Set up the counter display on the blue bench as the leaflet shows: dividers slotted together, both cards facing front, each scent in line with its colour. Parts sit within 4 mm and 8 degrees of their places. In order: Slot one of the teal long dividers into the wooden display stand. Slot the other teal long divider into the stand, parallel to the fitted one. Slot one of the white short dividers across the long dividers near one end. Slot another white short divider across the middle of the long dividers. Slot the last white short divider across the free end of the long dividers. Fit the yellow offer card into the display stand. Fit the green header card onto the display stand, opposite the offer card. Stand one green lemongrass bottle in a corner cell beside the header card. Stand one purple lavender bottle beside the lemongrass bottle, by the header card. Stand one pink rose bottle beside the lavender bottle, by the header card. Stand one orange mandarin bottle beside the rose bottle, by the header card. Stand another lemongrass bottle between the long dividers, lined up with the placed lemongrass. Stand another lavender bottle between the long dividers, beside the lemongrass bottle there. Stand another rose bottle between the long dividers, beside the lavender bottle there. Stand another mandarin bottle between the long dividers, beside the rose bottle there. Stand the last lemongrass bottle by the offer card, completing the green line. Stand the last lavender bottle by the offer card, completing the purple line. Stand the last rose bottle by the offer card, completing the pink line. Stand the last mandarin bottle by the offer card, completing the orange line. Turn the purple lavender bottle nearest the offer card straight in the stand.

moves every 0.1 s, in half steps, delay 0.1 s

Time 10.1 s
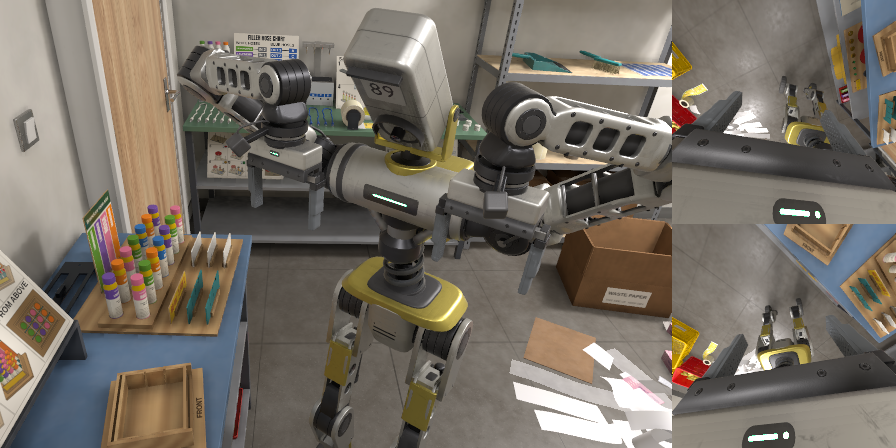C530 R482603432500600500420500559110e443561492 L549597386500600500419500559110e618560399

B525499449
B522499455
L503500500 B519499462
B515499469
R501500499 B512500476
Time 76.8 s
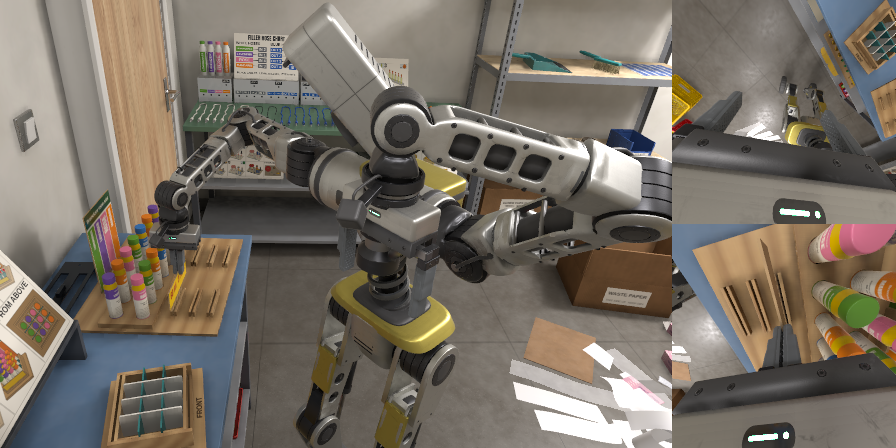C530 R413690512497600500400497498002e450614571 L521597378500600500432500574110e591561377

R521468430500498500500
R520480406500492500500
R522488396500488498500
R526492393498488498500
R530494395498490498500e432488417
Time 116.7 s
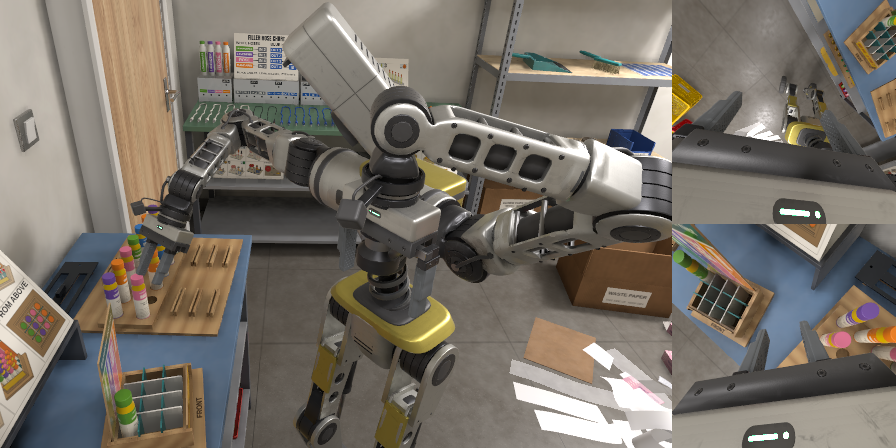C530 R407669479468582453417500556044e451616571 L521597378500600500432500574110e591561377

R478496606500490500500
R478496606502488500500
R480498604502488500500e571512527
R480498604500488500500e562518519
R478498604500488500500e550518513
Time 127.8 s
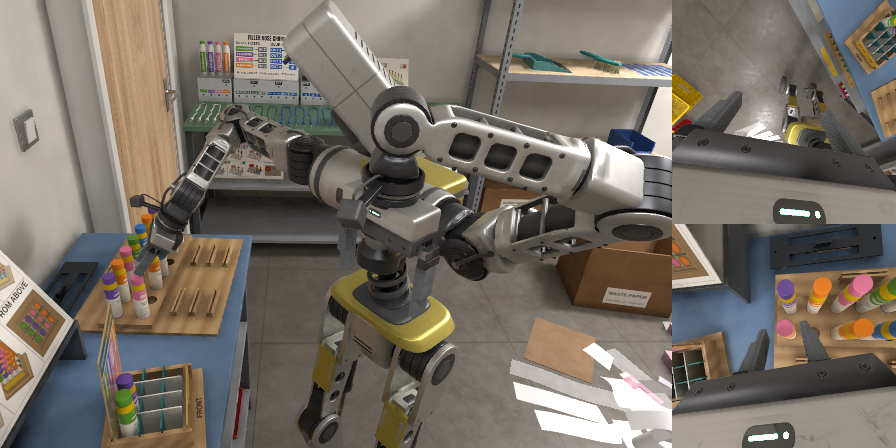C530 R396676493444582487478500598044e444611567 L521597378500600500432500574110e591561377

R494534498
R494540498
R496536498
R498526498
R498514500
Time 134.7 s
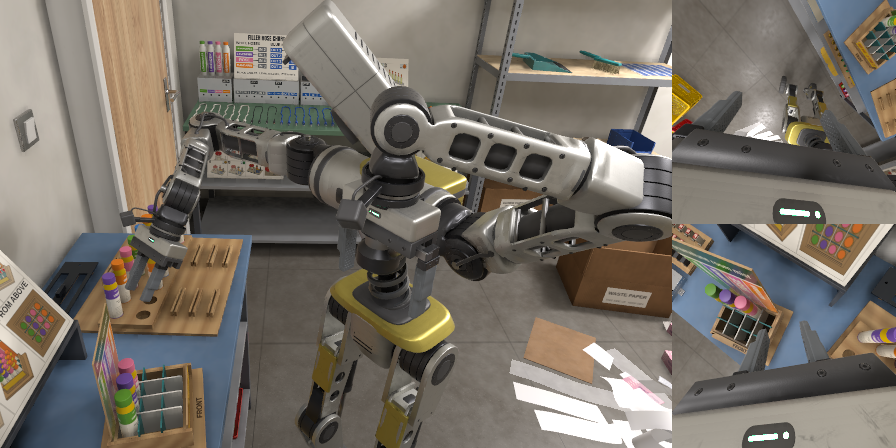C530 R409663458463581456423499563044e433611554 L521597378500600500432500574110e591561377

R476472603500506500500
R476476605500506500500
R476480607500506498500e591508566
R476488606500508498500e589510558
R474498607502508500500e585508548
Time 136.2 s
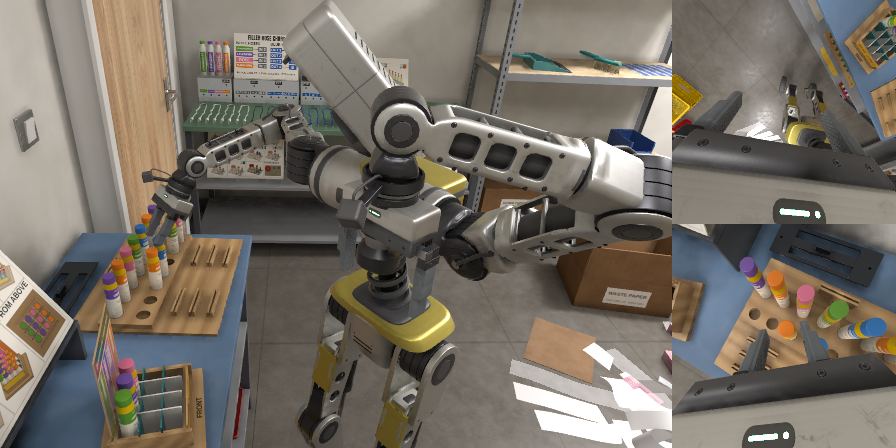C530 R395676522457582462434500575044e477614582 L521597378500600500432500574110e591561377

hold
R500510498500502500500
R498522496
R496534496
R496540496
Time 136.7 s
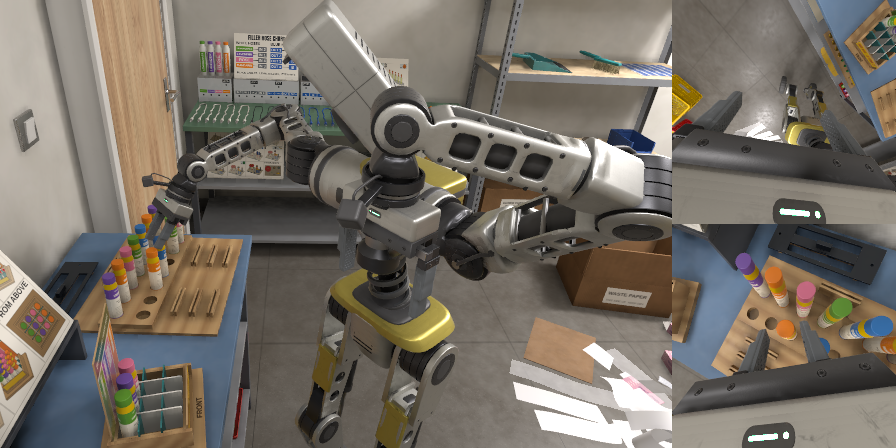C530 R394680522456582463435500576044e475614582 L521597378500600500432500574110e591561377

R496536498
R498526498
R500514500
hold
hold
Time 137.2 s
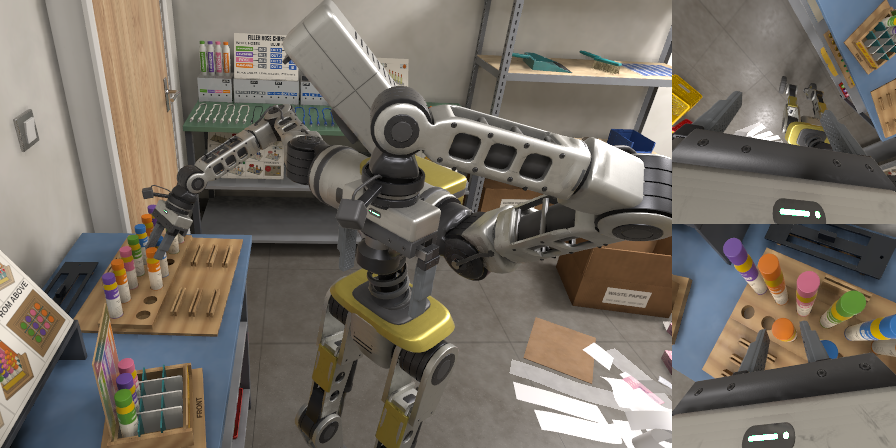C530 R394686521456582463435500576044e472614581 L521597378500600500432500574110e591561377

R500500500500500500479
hold
hold
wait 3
R500488500
R500472500e510504502
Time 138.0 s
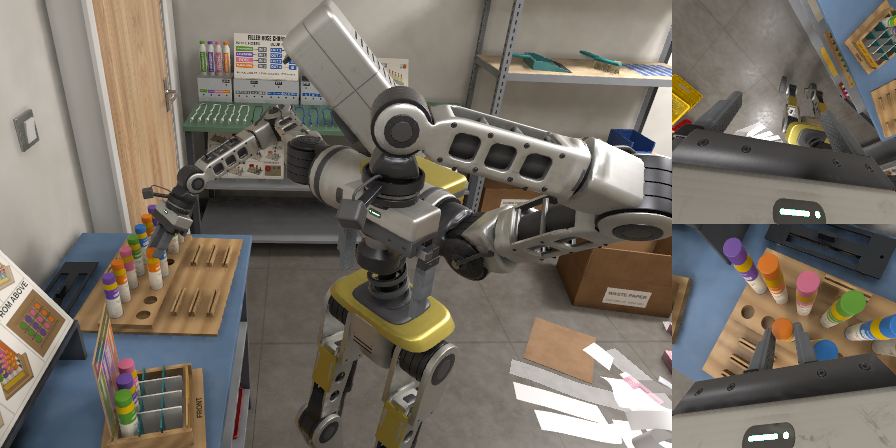C530 R394686521456582463435500576027e472614581 L521597378500600500432500574110e591561377

R500456500e516504504
R500446498
R500446496
R500452486500498500500
R501462460500496500500
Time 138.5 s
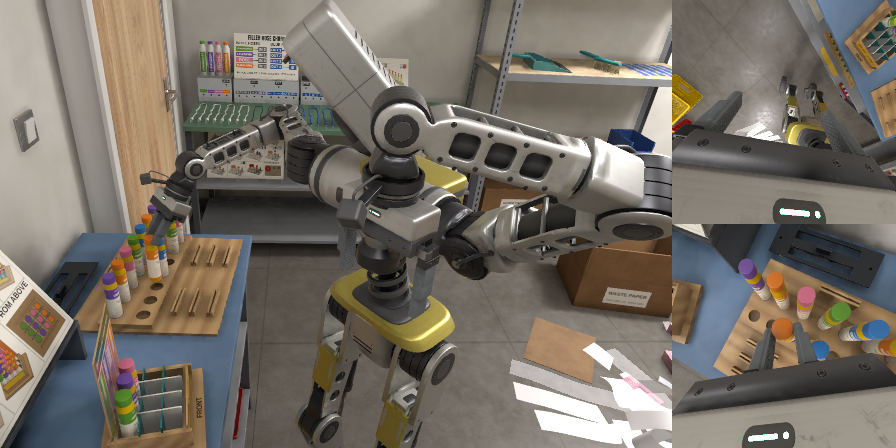C530 R394674521456582463435500576027e475613582 L521597378500600500432500574110e591560377

R505470428500494500500
R506480406500492500500e442502481
R508484394500492500500e429506473
R512486390498492500500
R518488390498490500500
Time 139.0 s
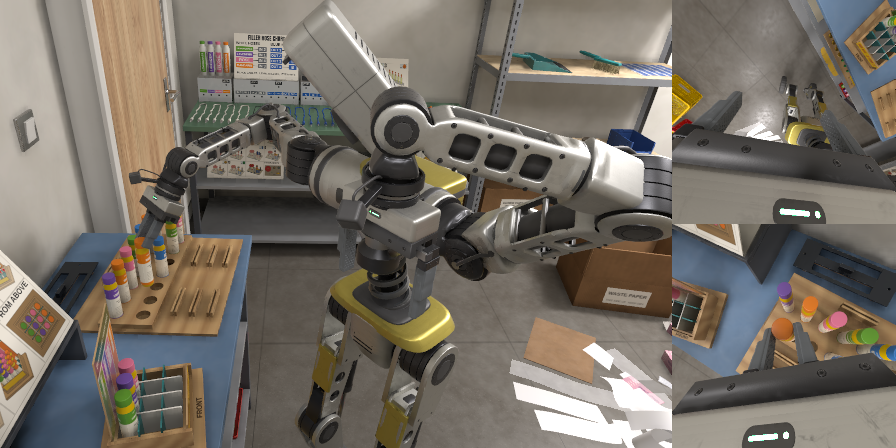C530 R395667499459582460430500572027e459613576 L521597378500600500432500574110e591561377

R522490390500490500500
R528490389500492500500
R532490393500492500500
R538490395498490500500
R540488395498490500500
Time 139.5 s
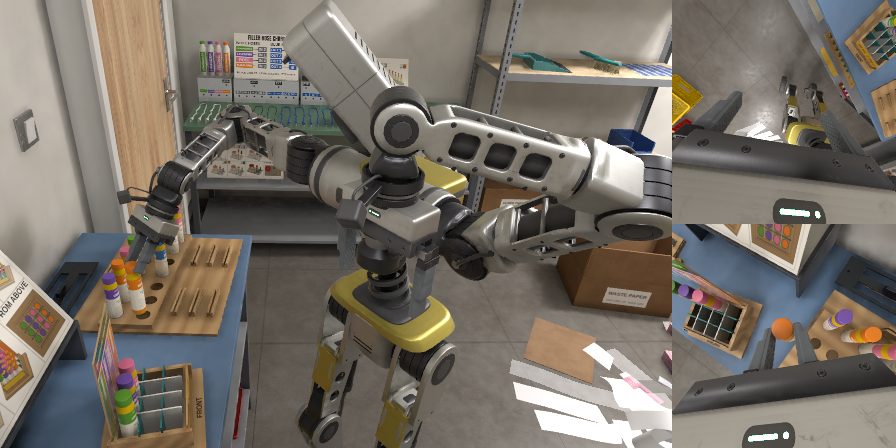C530 R402665470462582457425500566027e438611561 L521597378500600500432500574110e591561377

R542490397500492500500
R540494399500494500500
R536500401500494500500e446488403 Le500500502
R522514410
R508524422
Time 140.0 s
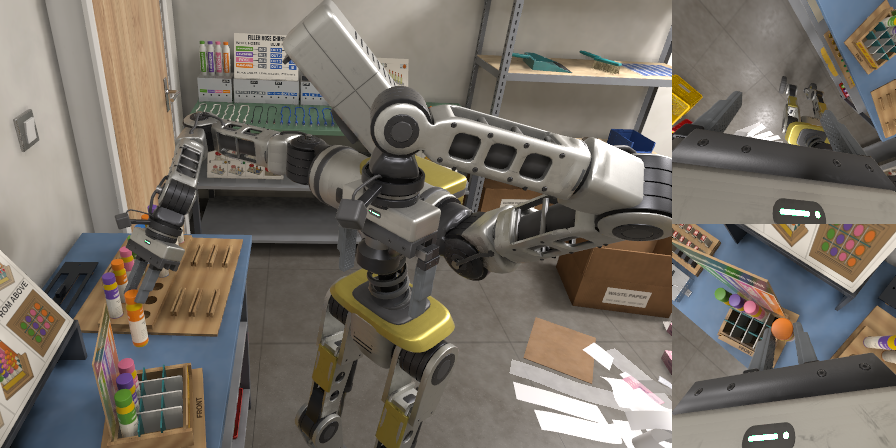C530 R412663443465582454420500561027e423609536 L521597378500600500432500574110e591561377

R499530446
R493524468
R494512488
R500504496
hold
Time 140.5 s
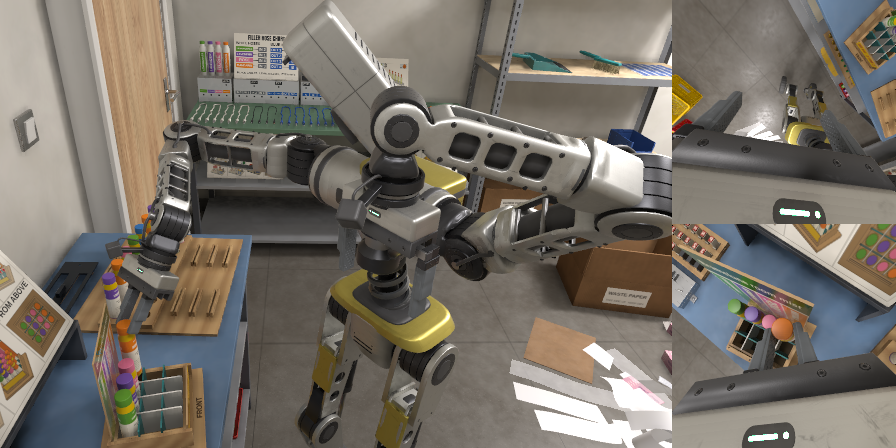C530 R411669432465582454420500561027e420611527 L521597378500600500432500574110e591561377

hold
R496504502
R494512502
R496526500498500500500
R500536500
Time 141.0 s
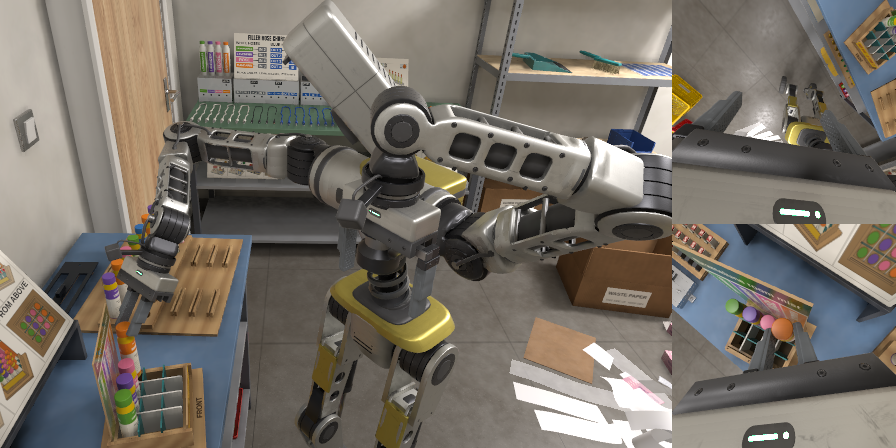C530 R410672432465582454420500561027e420612527 L521597378500600500432500574110e591561377

R502542500
R500540500
R500538500
R500534500
R502524500
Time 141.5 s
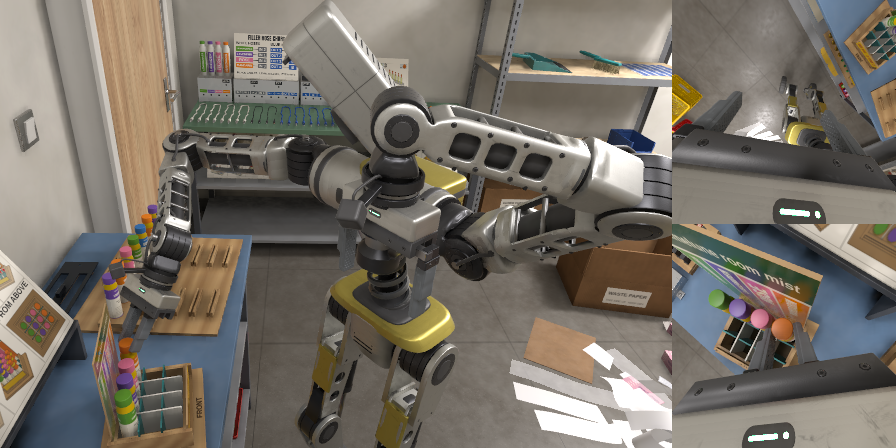C530 R411682432465582454420500561027e420616526 L521597378500600500432500574110e591561377

R500516500500500500510
R500508502500500500505
Re498490500
hold
hold
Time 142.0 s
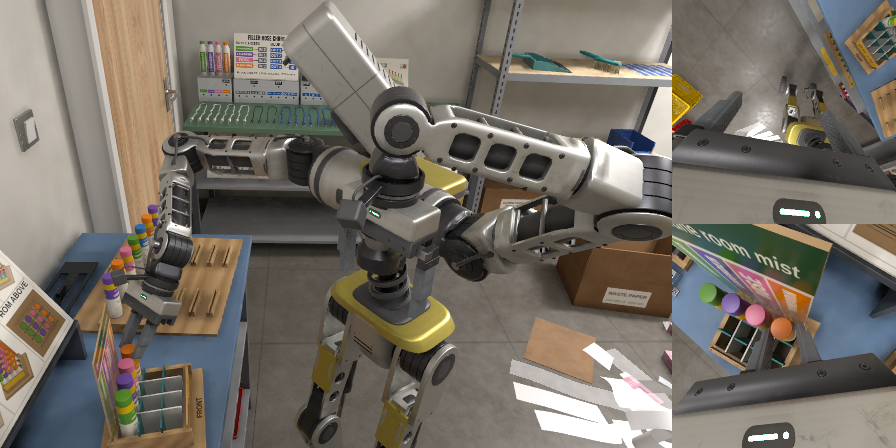C530 R411684433465581453420501560032e419616525 L521597378500600500432500574110e591561378

hold
hold
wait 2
R502488504
R506472510502500500512
R509450526
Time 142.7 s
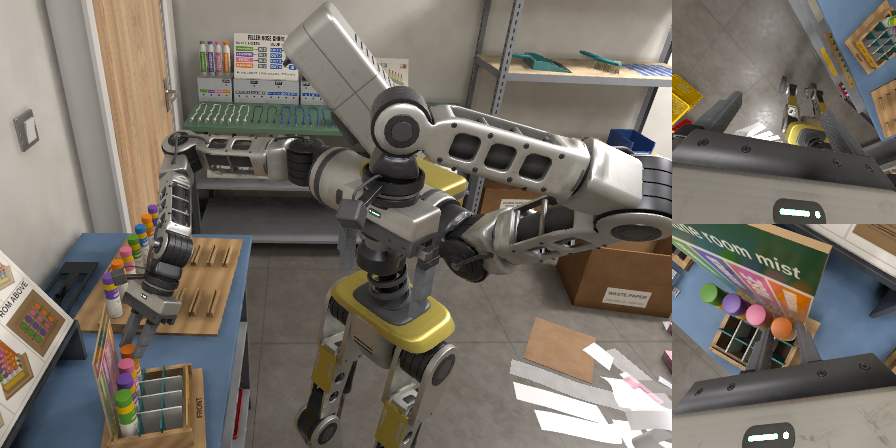C530 R411683433465582454420500560033e420615527 L521597378500600500432500574110e591561378

R509440544500500500500
R499442570500502500500
R490452590500504500500
R484458602500508500500
R484460606500510500500
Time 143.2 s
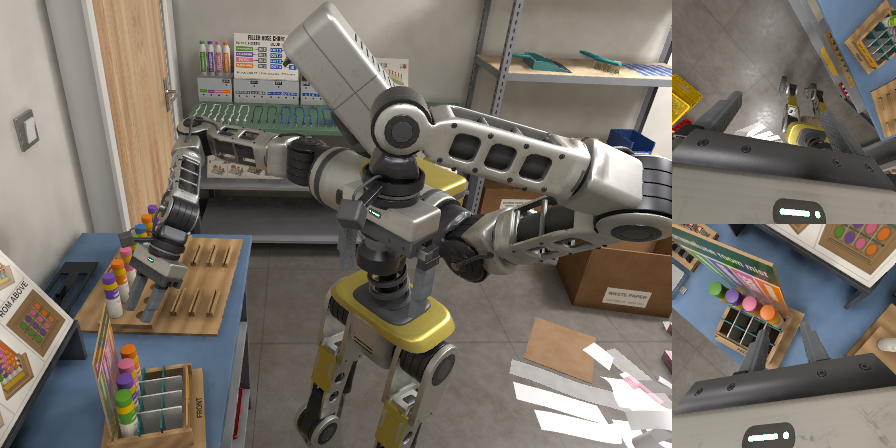C530 R411669450464582455422500562044e429611549 L521597378500600500432500574110e591561378

R482462606500512500500
R482466608500514500500
R482472610500514500500
R482476610502514500500
R480480610502514500500
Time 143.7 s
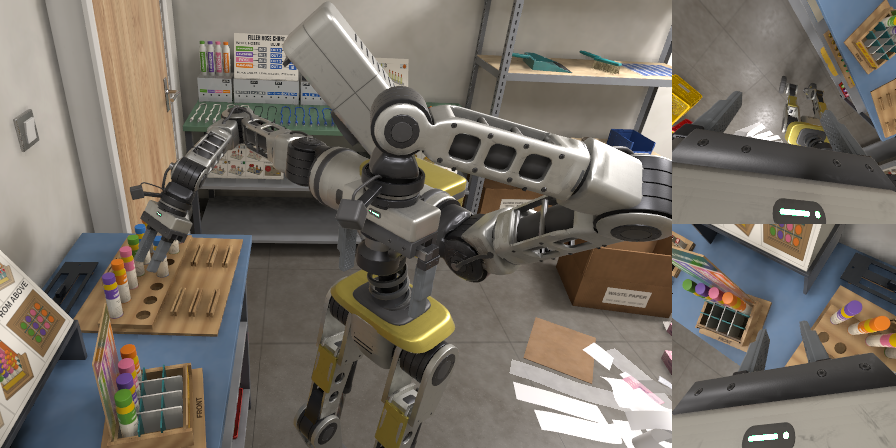C530 R407660479459581459429500571044e452613572 L521597378500600500432500574110e591561378

R480484612500516498500
R480490614500516500500e599514540
R482496614500516500500e595518530
R482502612500516500500e586512522
R482508614502516500500e572506513
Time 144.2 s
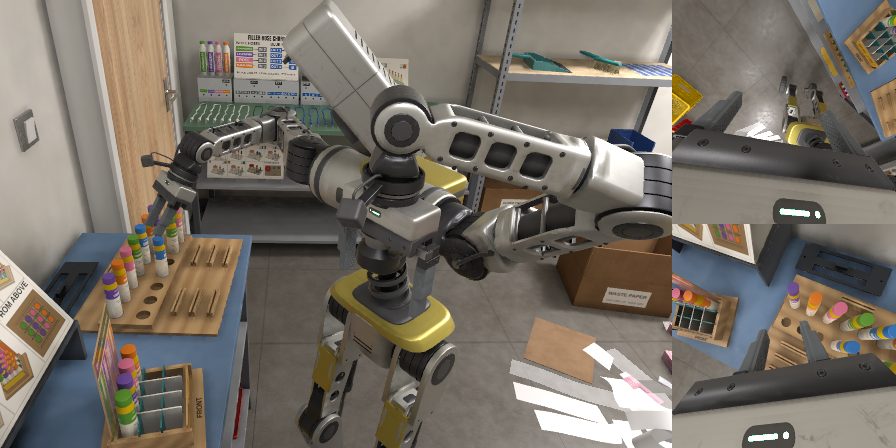C530 R402657509454581465440501580044e478616582 L521597378500600500432500574110e591560377

R480516612502516500500e562504509
R480522612500516500500e556510505
R482526612500516500500
R484528610500514500500
R484530608502514500500e528510499
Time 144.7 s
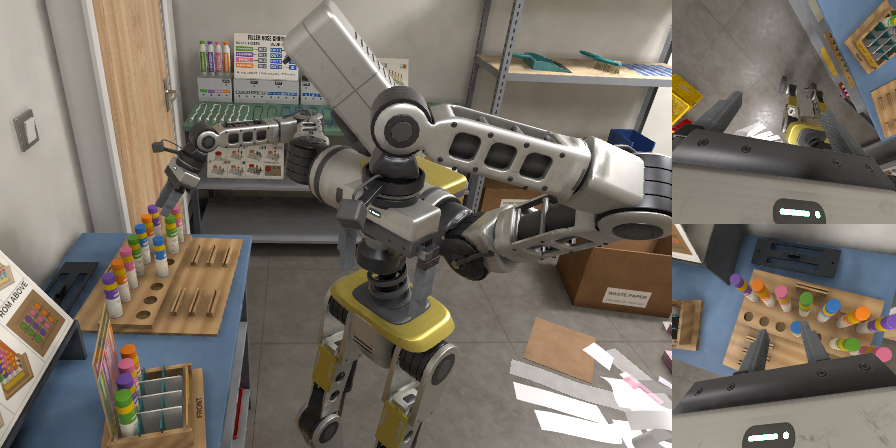C530 R397662539450582472452501588044e492618584 L521597378500600500432500574110e591560377

R482532606502514500500e516518498
R484540594500512500500e510518498
R488550578500510500500
R493546548502508500500
R496534522502506500500
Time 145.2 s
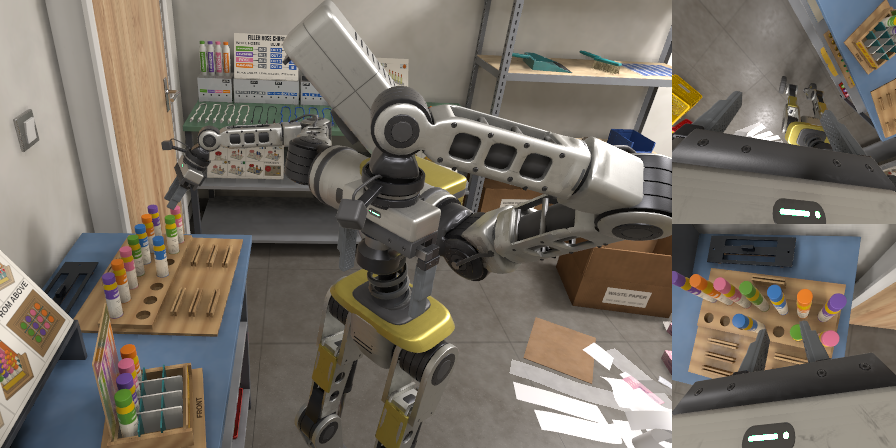C530 R394672564447582477461501592044e494622583 L521597378500600500432500574110e591561377

R498518506
hold
hold
hold
R500510498
R498522498
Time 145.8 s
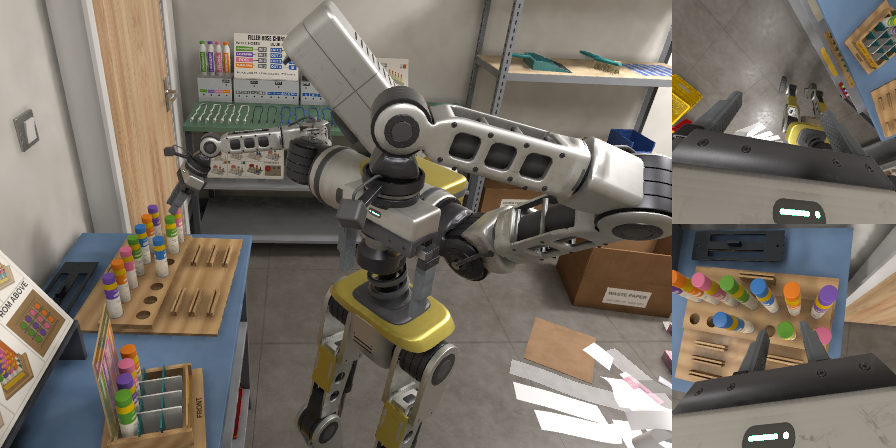C530 R393676565446582479463500593044e494623583 L521597378500600500432500574110e591561377

R496534498
R494540498
R496538498
R498528498e496518496
Re502510498
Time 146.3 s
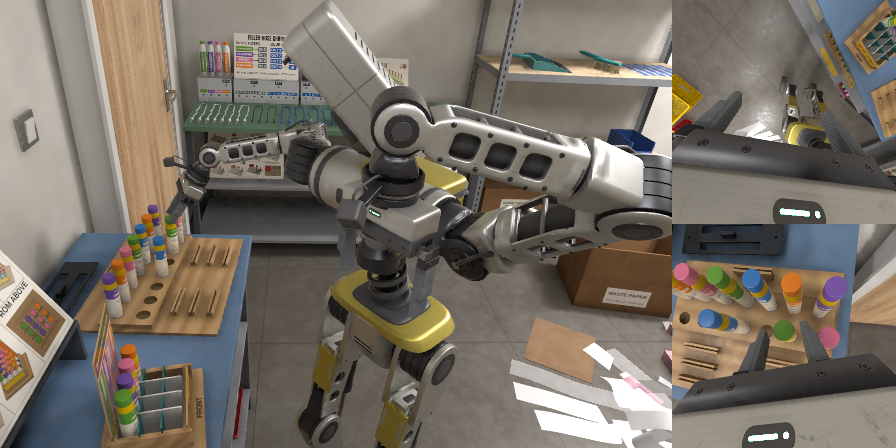C530 R392685565447582479463500593044e492626582 L521597378500600500432500574110e591561377

hold
R500500500
R500500500500500500479
hold
hold
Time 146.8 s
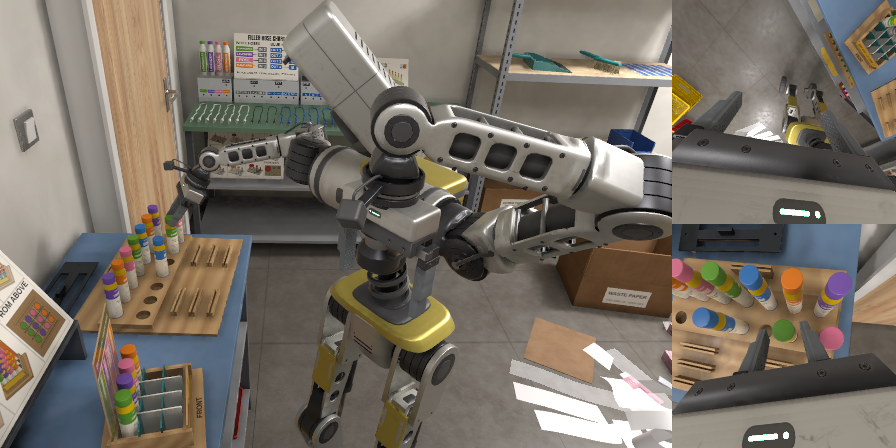C530 R392686565447582479463500593030e492626582 L521597378500600500432500574110e591561377

hold
hold
hold
R500486500
R500472500
R500454500
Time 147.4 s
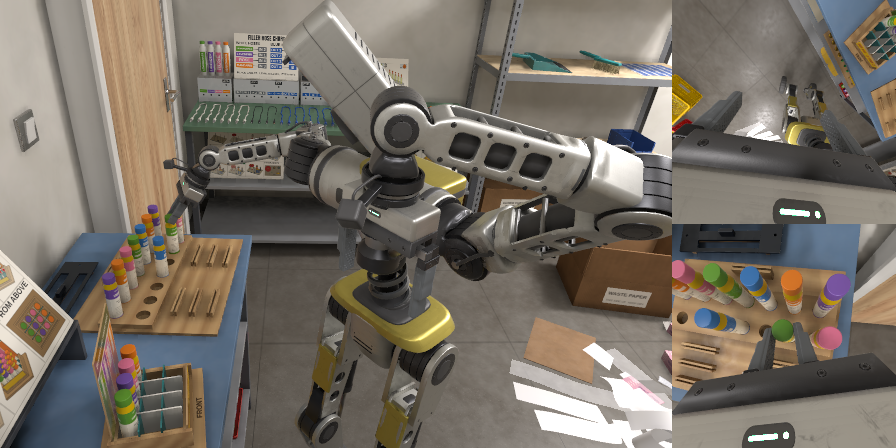C530 R392683565447582479463500593027e492625583 L521597378500600500432500574110e591561377

R502440500
R504418500500498500500e512478504
R508400498500496500500e514476504
R508392496500494500500e510474504
R508396488500490500500e498478502
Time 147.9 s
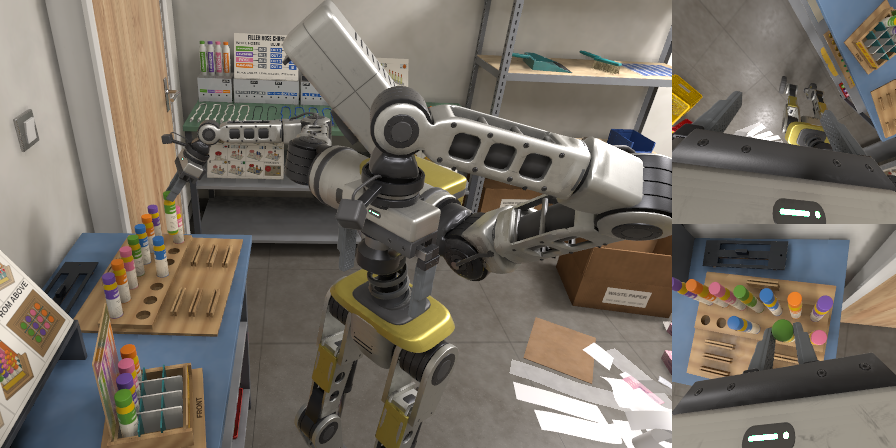C530 R394661564447582478461500592027e495618583 L521597378500600500432500574110e591561377

R505418466500488500500e494482502
R505446440500486502500
R504478414500486500500
R502498396498486500500
R500508386498486500500
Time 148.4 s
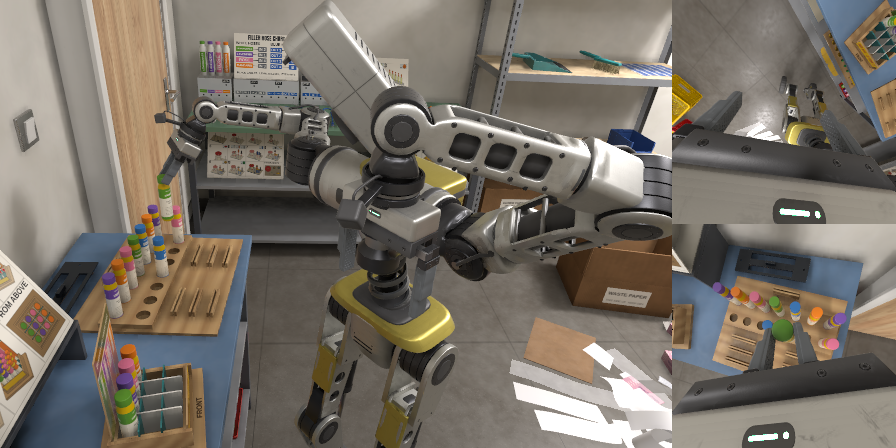C530 R395649547450582472450500587027e490614584 L521597378500600500432500574110e591561377

R502510384500486500500
R504510386500488500500e448496495
R506512386500488500500e442498493
R506510386498486500500e436494489
R510510386498486500500e428492481
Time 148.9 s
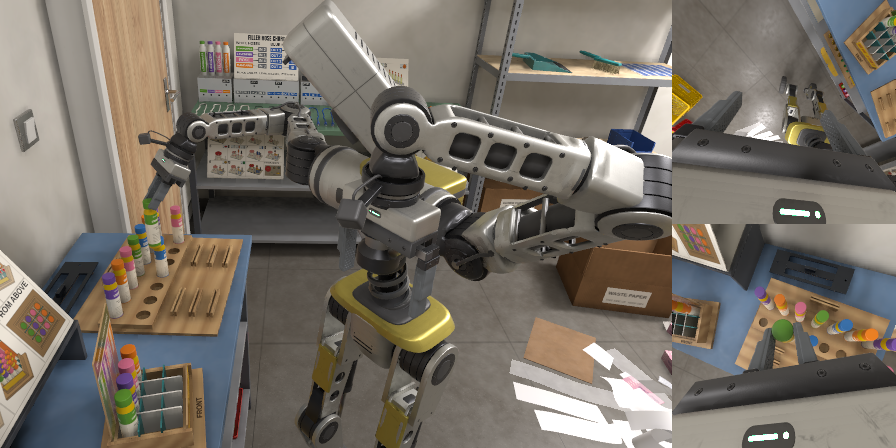C530 R396652516454582466440500580027e475612582 L521597378500600500432500574110e591561377

R514508388500488500500e423494476
R518510388500488500500e419494472
R520510388500486500500e417494464
R524512387500484500500e417498454
R526510389500486500500
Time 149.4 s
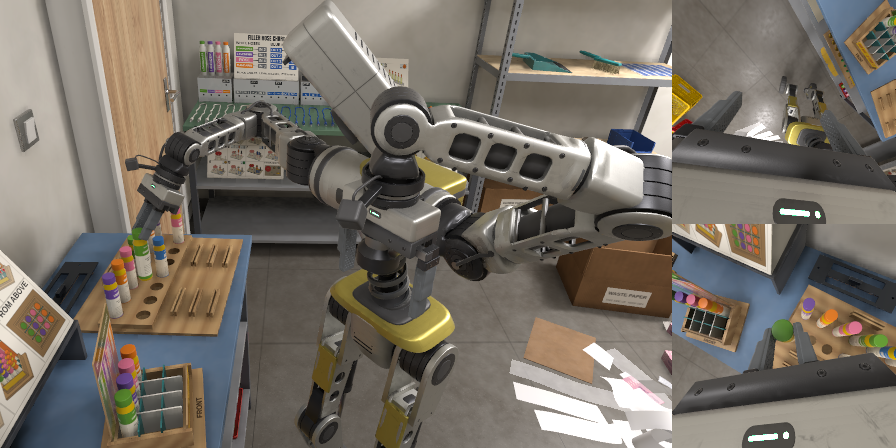C530 R400654486459582460431500572027e453611573 L521597378500600500432500574110e591561377

R530508391498486500500
R534510391498486500500
R538510393500484500500
R544510395500484500500
R546508395500486500500
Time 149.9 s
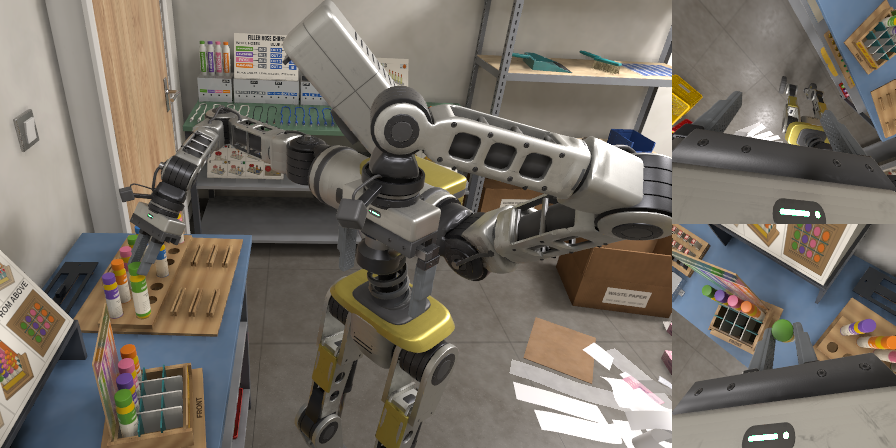C530 R410657457464582455422500562027e432611554 L521597378500600500432500574110e591561377

R550508397500486500500e440500401
R552510399500486500500e450498397
R552510399498488500500e458498393
R552510399498488500500
R548512401
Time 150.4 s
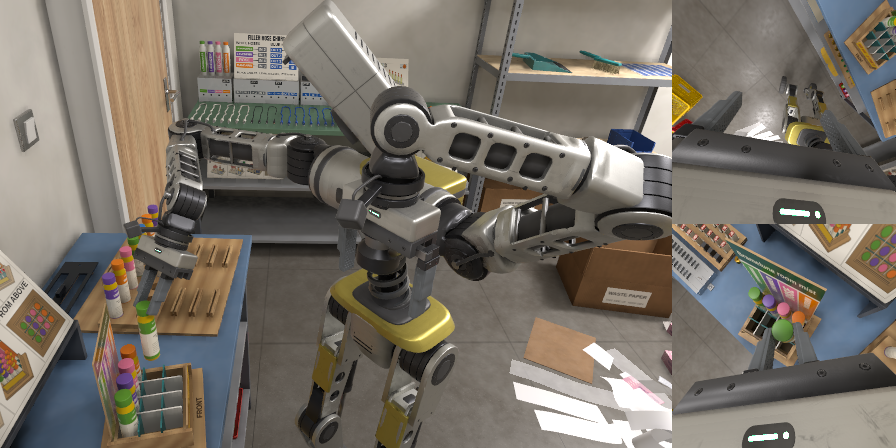C530 R423660430470582451415500552027e419611526 L521597378500600500432500574110e591561377

R542518405500494500500
R526528411
R512534424
R501532446
R493526468
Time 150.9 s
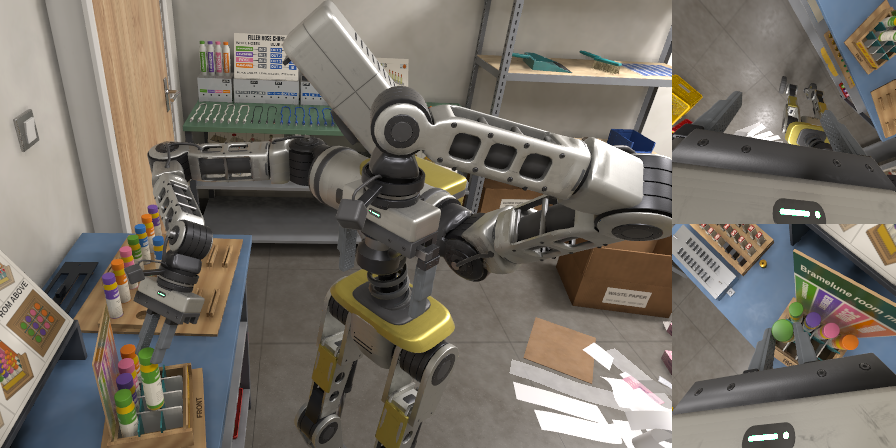C530 R429667408471582451414500550027e418616502 L521597378500600500432500574110e591561377

R494514486
hold
R500500502
hold
hold
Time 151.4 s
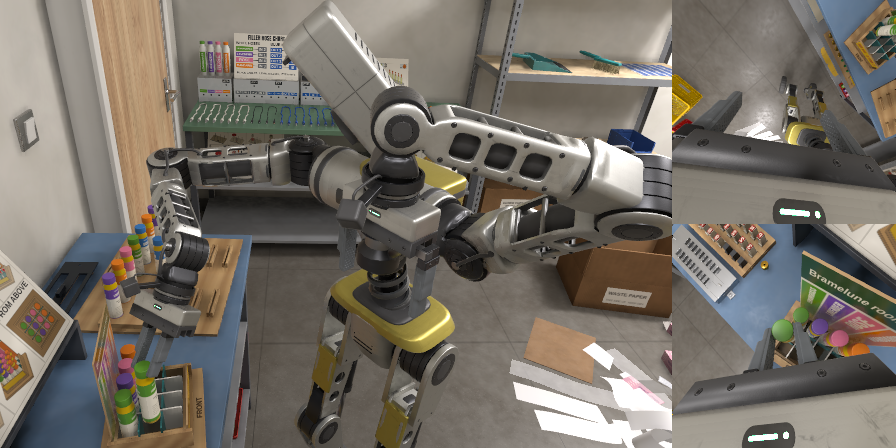C530 R428669406471582450414500550027e418617501 L521597378500600500432500574110e591561377

hold
R496506500
R494512498
R494524498
R498534498e502510496
R500540500
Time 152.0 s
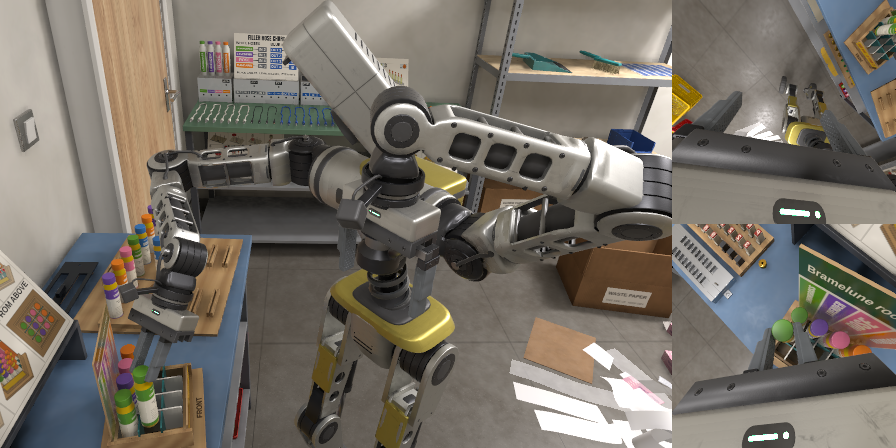C530 R427674406471582450414500550027e418619500 L521597378500600500432500574110e591561377

R500540502
R500540502500500498500
R500536500
R500526500
R500516500500500500510
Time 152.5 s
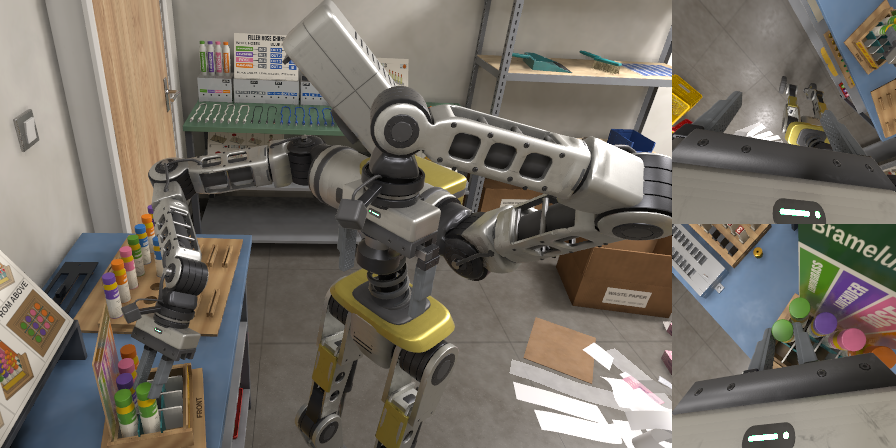C530 R427684406472582450413501550027e419623500 L521597378500600500432500574110e591560377

R500506500500500500506
R500502500
hold
hold
hold
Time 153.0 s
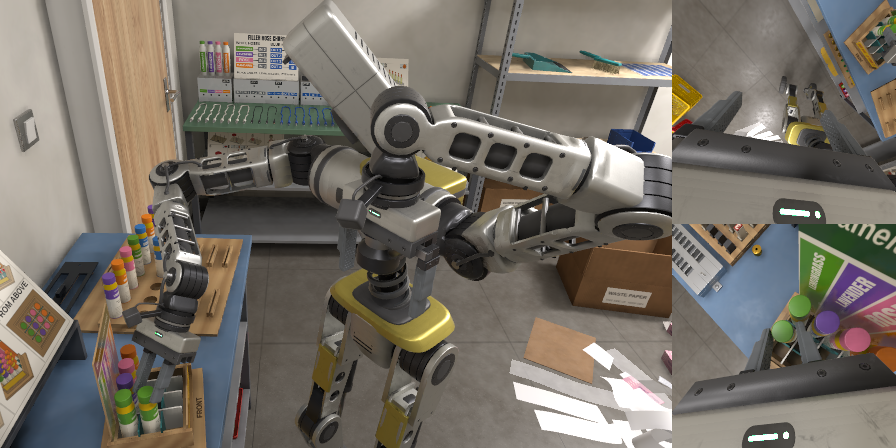C530 R427684406472582450413501550033e419624500 L521597378500600500432500574110e591560377

hold
hold
hold
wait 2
R502486504
R504472512500500500511
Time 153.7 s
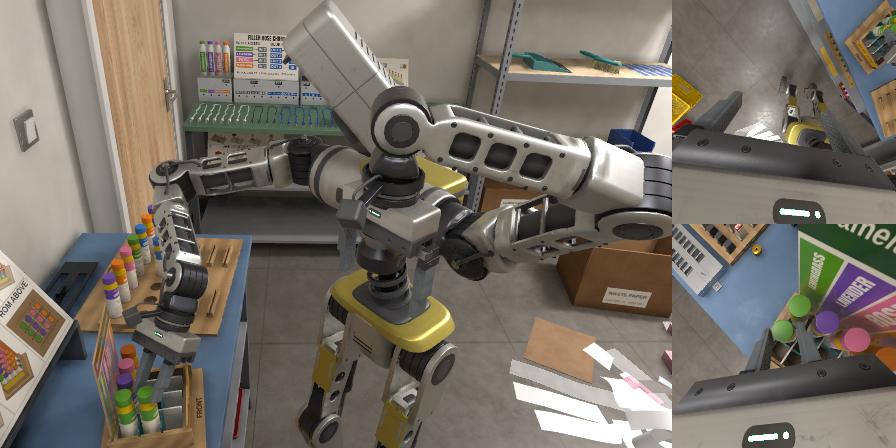C530 R427684407472582450413501550033e419623500 L521597378500600500432500574110e591560377

R503456526
R495448540
R475458563500502500500e493466568
R456474581500504500500
R446484591500506500500
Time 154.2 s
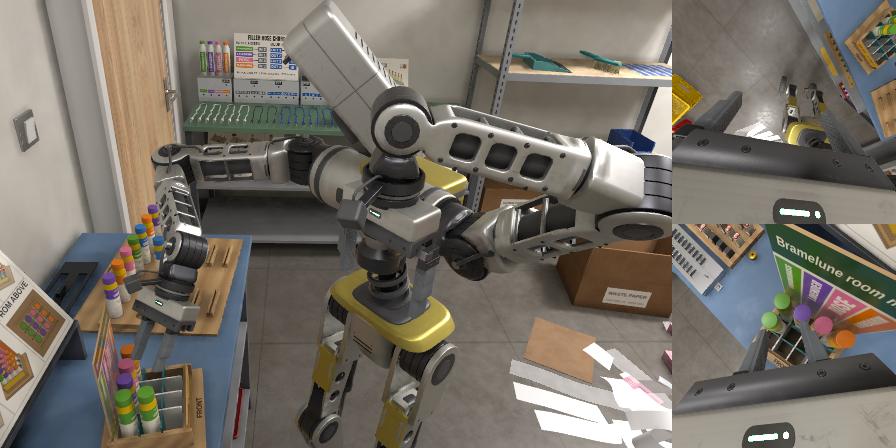C530 R423673420471582451414500551044e418617515 L521597378500600500432500574110e591561377

R442486595500506500500
R440488597500506500500
R440488597500508500500
R440490597502508500500
R440492597502508500500
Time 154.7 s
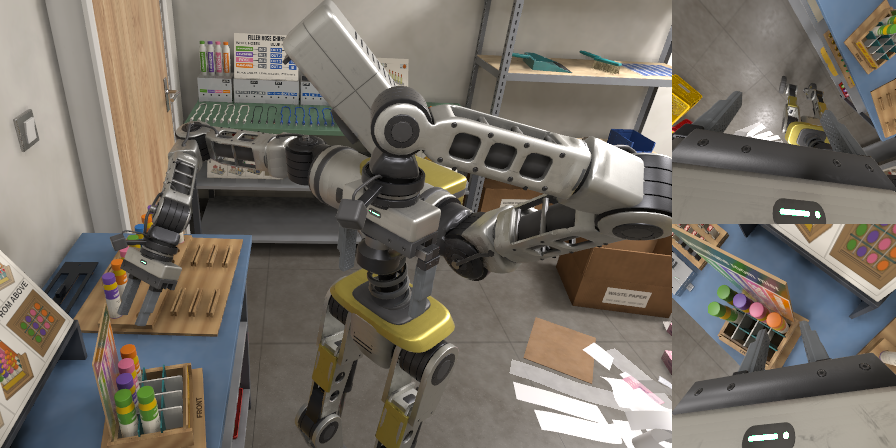C530 R407670446468582453418500557044e426614543 L521597378500600500432500574110e591561377

R438492595500510500500
R438492597500512500500
R438496597500512500500
R438500597500510500500
R440502597500510500500
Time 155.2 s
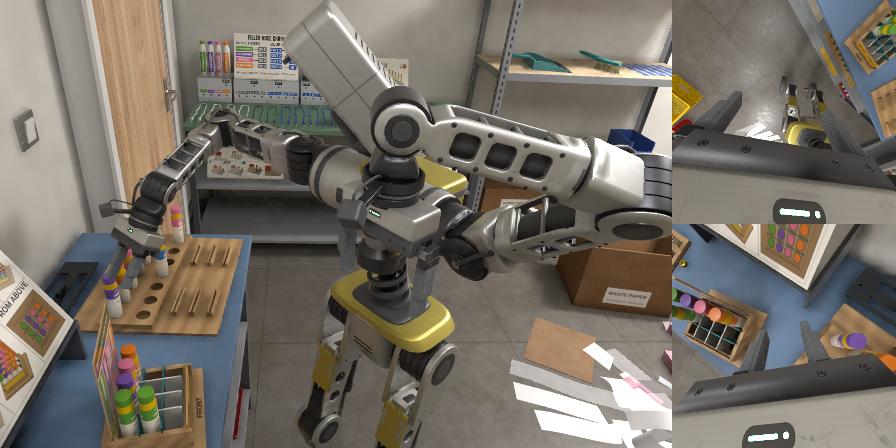C530 R391668472464582456423501564044e439611562 L521597378500600500432500574110e591561377

R442504595500508502500
R448516585e529500527
R455530571502502500500e518502516
R471534545e506502506
R486532522e498500500
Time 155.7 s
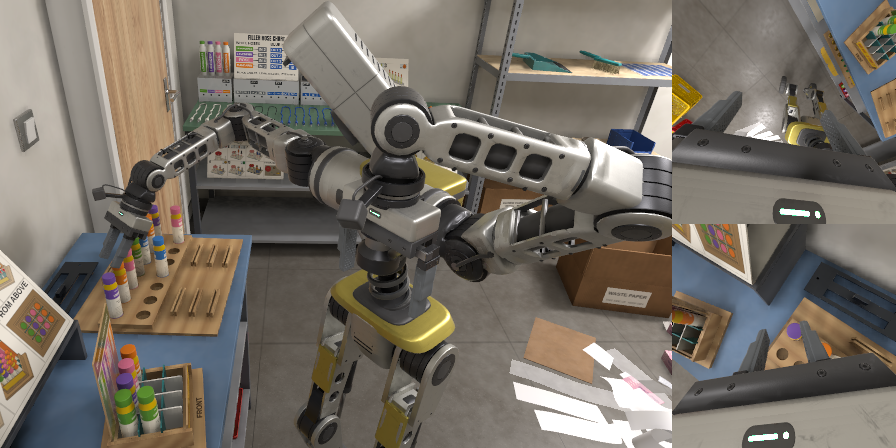C530 R379673492462582457426500567044e446610568 L521597378500600500432500574110e591561378

R496520506e496502498
Re498500500
hold
hold
R498510498
R496520496
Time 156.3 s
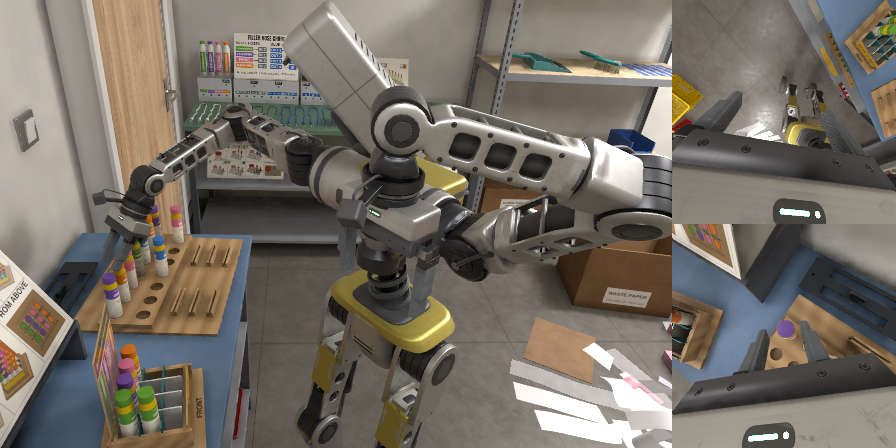C530 R378676493461582458426500567044e445610567 L521597378500600500432500574110e591561377

R496534496
R498542496
R498536496
R498526496
R498514500
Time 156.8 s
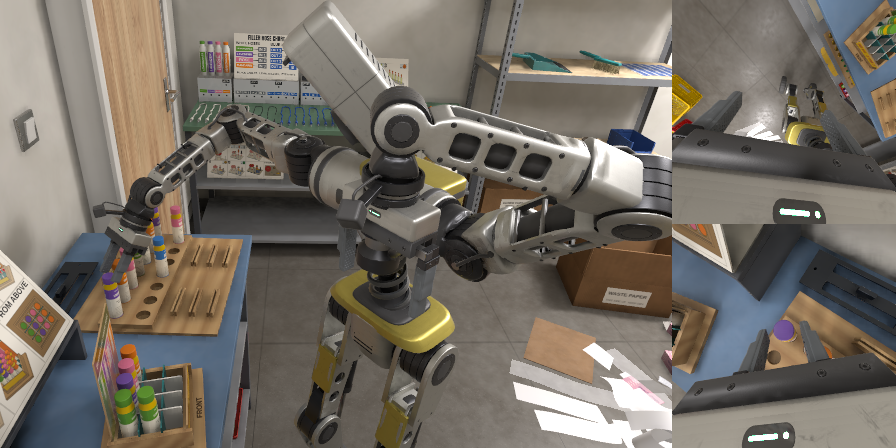C530 R377685492462582458426500567044e442611565 L521597378500600500432500574110e591561377

hold
hold
R500500500500500500479
hold
hold
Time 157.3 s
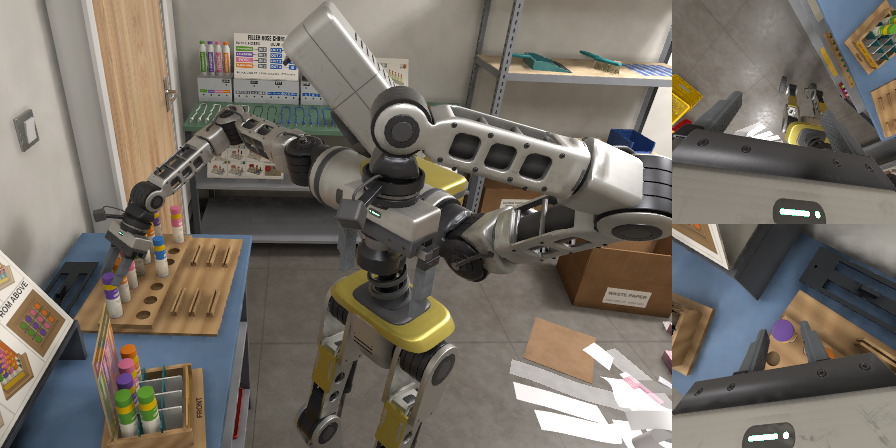C530 R377686492461582458426500567027e442611564 L521597378500600500432500574110e591561377

hold
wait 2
R500486500
R500472500
R500454498
R500444498
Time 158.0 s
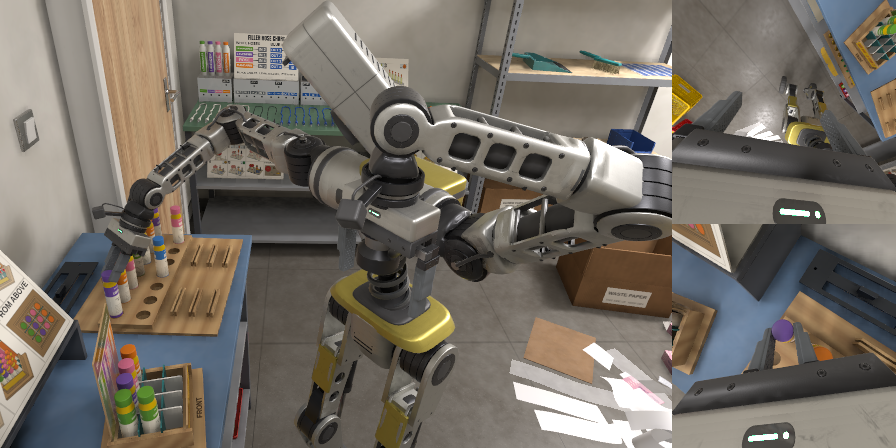C530 R377682492462582458426500567027e443611566 L521597378500600500432500574110e591561377

R504444496
R510452492
R529464469500496502500
R551474447500492500500
R569484431500492500500
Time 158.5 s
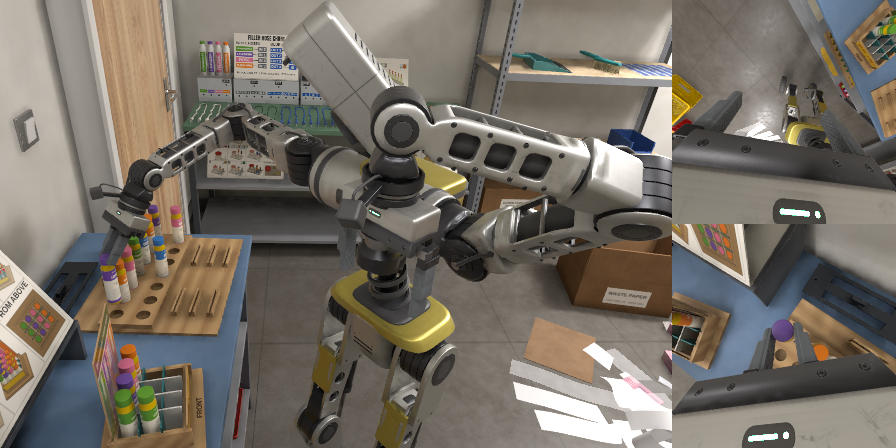C530 R382670487462582457425499566027e445610567 L521597378500600500432500574110e591561377

R576490422500494500500
R578492418498494500500
R578492416498494500500
R578492416500494500500
R576492416500492498500e451502443 Le500498500
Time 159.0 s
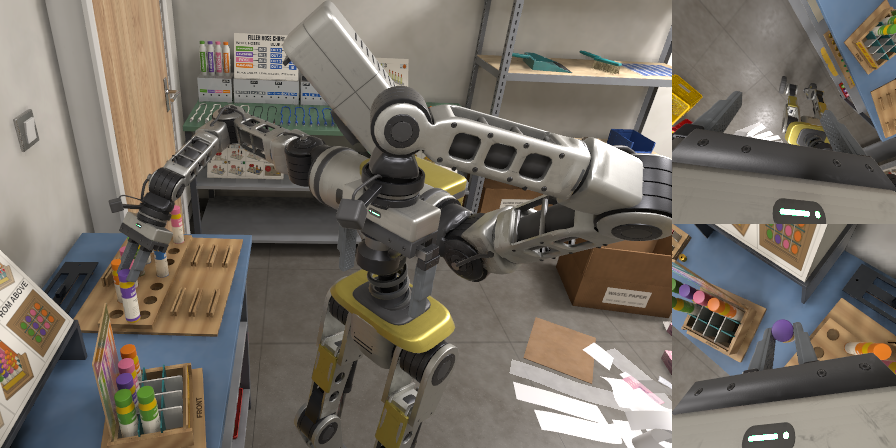C530 R402667466464582455421499561027e436612559 L521597378500600500432500574110e591561377

R574490414500490498500
R570488413498490500500
R568492409500490500500
R562488405500490500500
R550488401500490500500
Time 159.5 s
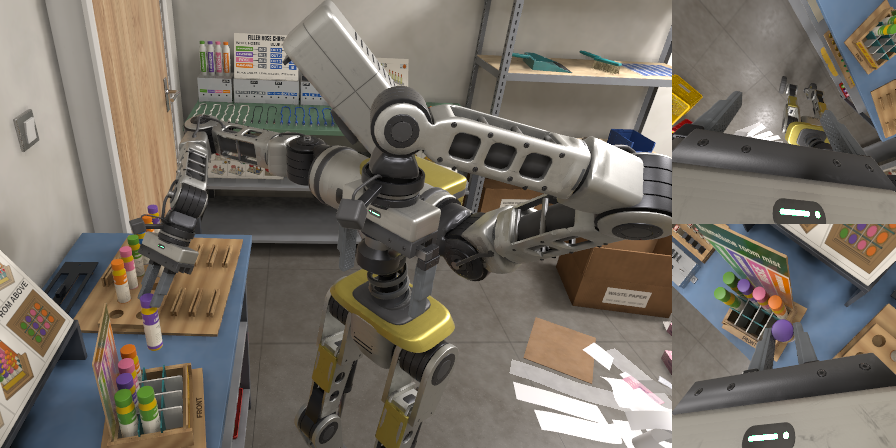C530 R420665443469582452416500554027e423612536 L521597378500600500432500574110e591561378

R536494399498492500500e470498389
R518508406498494500500
R504522418
R497528444
R491524468
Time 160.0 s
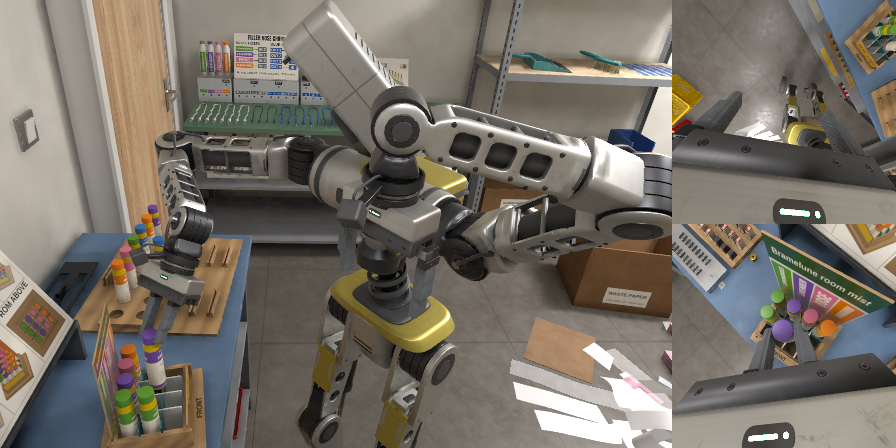C530 R427667418471582450413500550027e418614512 L521597378500600500432500574110e591560377

R494514488
hold
hold
hold
R496506500502500500500
R492514500
